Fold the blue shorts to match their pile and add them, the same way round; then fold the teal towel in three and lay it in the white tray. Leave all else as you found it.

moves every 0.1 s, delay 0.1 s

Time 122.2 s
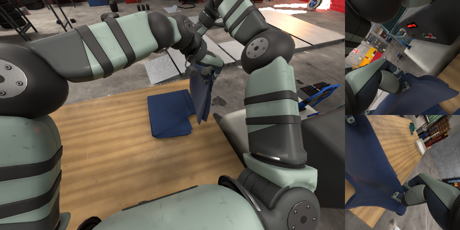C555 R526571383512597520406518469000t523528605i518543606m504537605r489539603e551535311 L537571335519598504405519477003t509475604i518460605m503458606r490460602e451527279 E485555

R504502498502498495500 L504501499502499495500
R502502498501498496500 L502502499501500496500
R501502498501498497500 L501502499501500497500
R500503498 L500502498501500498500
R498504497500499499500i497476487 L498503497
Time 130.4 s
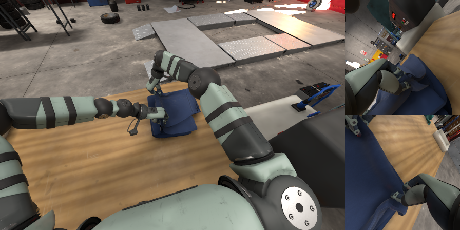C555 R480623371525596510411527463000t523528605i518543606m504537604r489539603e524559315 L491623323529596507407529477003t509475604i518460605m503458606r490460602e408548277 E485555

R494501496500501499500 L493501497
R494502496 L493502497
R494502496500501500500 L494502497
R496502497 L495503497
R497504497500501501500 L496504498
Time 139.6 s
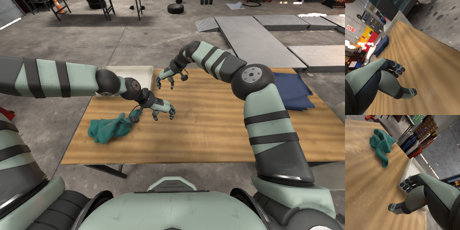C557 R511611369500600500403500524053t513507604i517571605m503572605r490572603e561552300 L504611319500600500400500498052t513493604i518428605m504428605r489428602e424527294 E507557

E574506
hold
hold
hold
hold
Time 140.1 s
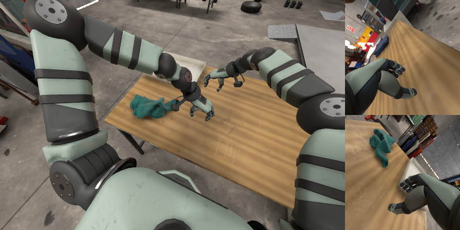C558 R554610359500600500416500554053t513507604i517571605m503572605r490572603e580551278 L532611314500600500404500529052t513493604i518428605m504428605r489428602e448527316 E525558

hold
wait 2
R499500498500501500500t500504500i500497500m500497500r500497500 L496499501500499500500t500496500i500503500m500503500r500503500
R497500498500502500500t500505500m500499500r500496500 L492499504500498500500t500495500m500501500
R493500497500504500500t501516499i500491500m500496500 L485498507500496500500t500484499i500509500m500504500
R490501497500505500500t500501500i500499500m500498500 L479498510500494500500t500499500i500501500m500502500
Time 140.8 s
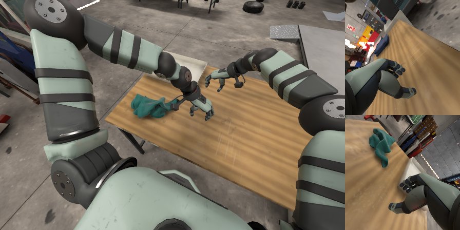C558 R552611359500600500417500556043t513513604i517567605m503570605r490569603e580551277 L528611316500600500404500526043t513487604i518433605m504430605r489431602e444527315 E525558

R488502496500506500500 L474497514500492500500
R486502496500507500500 L470497517500491500500
R486502496501508500500 L468496518500491500500i500499500
R486502496500508500500 L467496518500491500500
R486502496500508500500 L468496518500491501500
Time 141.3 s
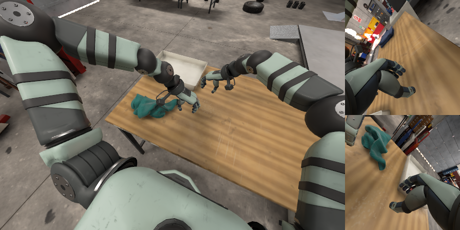C558 R546612357500600500425500566045t513511604i517568605m503569605r490568603e583550276 L514609325501600500401501512045t513489604i518432605m504431605r489431602e427529311 E525558

R486502496500508500500 L469497518500491501500
R487503496500508500500 L469497518501491500500e473511490
R486503497500508500500 L468496518501490500500e473512490
R486502496500508500500 L468496517500490500500
R486502496501508500500 L468496518500491501500
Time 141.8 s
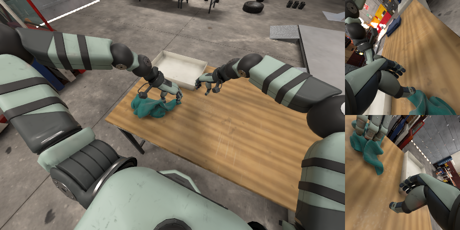C558 R537614356500600500437500578045t513511604i517568605m503569605r490568603e582550276 L495608337501600500400501492045t513489604i518432605m504431605r489431602e412535305 E525558

R486503496500508500500 L469496518500491501500
R487503496500508500500 L470496517500491500500
R488502497500507500500 L473497515500492500500e484515493
R490501497500505500500 L477497512500493501500e486518496
R493500497500504500500 L484498508500495501500e491514499
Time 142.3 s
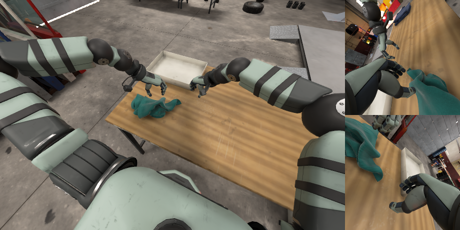C558 R531616355500600500447500585045t513511604i517568605m503569605r490568603e579550277 L480606346501600500402501478045t513489604i518432605m504431605r489431602e402542300 E525558

R496500498 L490498505501497500500e495508499
L496498502e498504500
Le501502502
L500499499500500501500
L500499499
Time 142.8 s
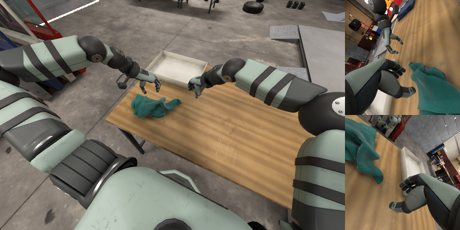C558 R529616355500600500450500586045t513511604i517568605m503569605r490568603e579550278 L477606348500600500403500474045t513489604i518432605m504431605r489431602e401545299 E525558

hold
hold
L501499498
R501499499
L501499498
R501499499
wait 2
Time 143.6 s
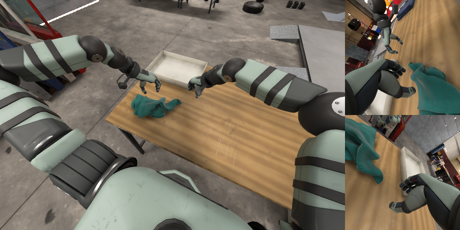C558 R530616355500600500450500586045t513511604i517568605m503569605r490568603e579550278 L477606348500600500403500474045t513489604i518432605m504431605r489431602e401544299 E525558

R499499499500502500500t500503500i500496500m500497500r500496500
R497499500500503500500t500505500i500495500m500496500r500495500
R494499501500504501500i500495500m500496500
R491500501500505501500i500498500m500499500
R489501502499507500500t501513498i500493499m500497500
R487501503498509500500t500501500i500499500m500498500
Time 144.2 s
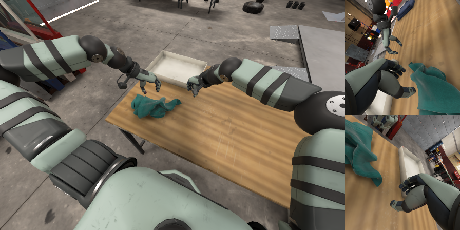C558 R526616356499600499456500590036t513516604i517563605m503565605r490564603e575550279 L477606348500600500403500474045t513489604i518432605m504431605r489431602e401544299 E525558

R486501503499509501500t500507499i500496500m500497500
R487502503499509501500t499495501i500503501m500500501
R488503503499509501500
R488504502499508501500
R489505502500508501500
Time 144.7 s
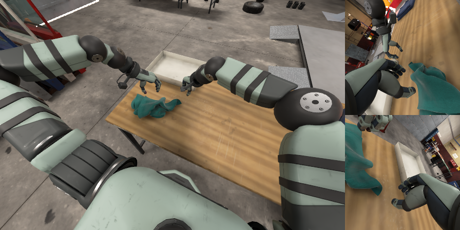C558 R519618359497600497472503596032t513518605i517562606m503563606r490564603e565551282 L477606348500600500403500474045t513489604i518432605m504431605r489431602e401544299 E525558

R491505502500508501500
R492506502499507500500e484510505
R492506502499507500500
R493507501500507500500
R493508501500506501500
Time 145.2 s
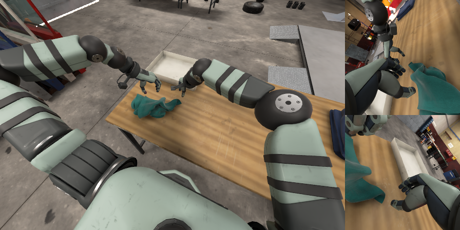C558 R513622361496600496487504599034t512517605i517563606m503563606r490564603e558555284 L477606348500600500403500474045t513489604i518432605m504431605r489431602e401544299 E525558

R495509501500506500500
R496510500500506500500
R496515500500506500500
R497520500501506500500
R498521499501504500500
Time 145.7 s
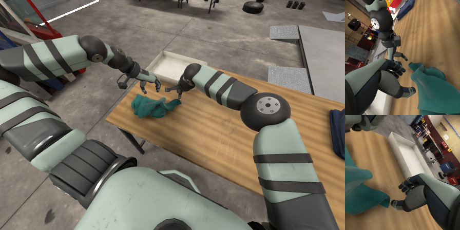C558 R511628362495600496497504600034t512516605i517563606m503563606r490564603e552560286 L477606348500600500403500474045t513489604i518432605m504431605r489431602e401544299 E525558

R500521499
R501517499
R500513498
R500509498
R500506498
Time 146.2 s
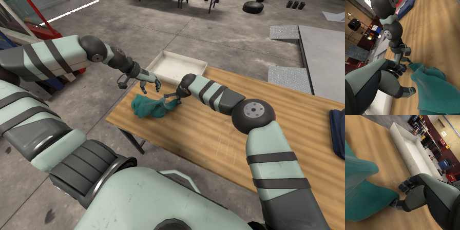C558 R510638362495600497500503600034t512516605i517563606m503563606r490564603e551566286 L477606348500600500403500474045t513489604i518432605m504431605r489431602e401544299 E525558

hold
hold
hold
R501501497t500504500i500495500m500496500r500496500 L501499499
R501501496499500500500t500506500i500493500m500494500r500494500
R501500495i500493500r500494500
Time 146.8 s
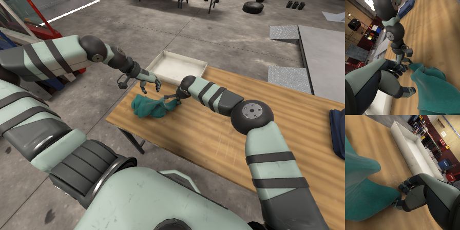C558 R511639362495600496500504600028t513518605i517559606m503560605r490560603e552566286 L477606348500600500403500474045t513489604i518432605m504431605r489431602e401544300 E525558

R500500495t500505500i500493500m500494500r500494500
R501500495t500505500i500493500m500494500r500494500
R501500495t500505500i500493500m500494500r500494500
R501500495499500500500t500505500i500493500m500494500r500494499
R501500495t500505500i500492500m500494500r500494499
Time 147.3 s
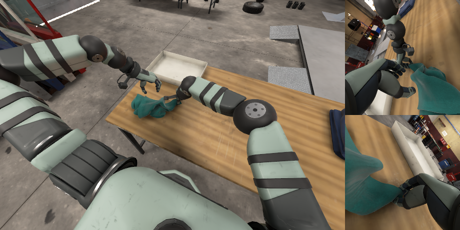C558 R511639360495600495500505600010t513526605i517547606m503550606r490550602e553565286 L477606348500600500403500474045t513489604i518432605m504431605r489431602e401544300 E525558

R500501495t500505500i500492499m500494500r500494500
R501501495499500500500t500505500i500493498m500494500
R501500496t500505500i500494498m500494499r500495500
R501501496498500500500t500506500m500493499r500494500
Rt500501499i500498499m500493499
